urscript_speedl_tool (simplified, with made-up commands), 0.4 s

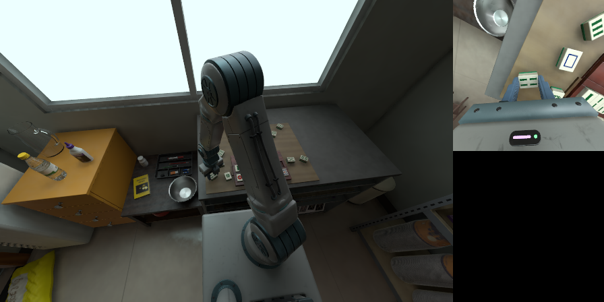R -70 700 380, 0 100 0, 77 0 64, 39. Base. Camera 735, 0 79 61, 100 0 0

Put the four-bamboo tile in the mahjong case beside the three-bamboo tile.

speedl(in_tool([-0.042, 0.083, -0.087, 0.00, 0.00, -0.40]), a=5)
rq_move(188)
set_base([0.000, 0.000, 0.000])
